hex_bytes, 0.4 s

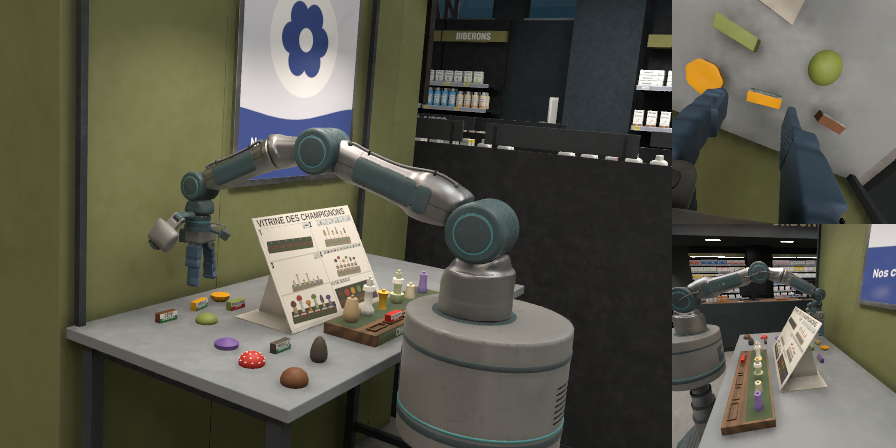R -333 487 1779, -2 100 -4, -36 -5 -93, 66. Base. Camera 569, 1 17 98, 100 -7 0

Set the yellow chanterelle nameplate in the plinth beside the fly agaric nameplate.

7F97F891380080080044E800800800
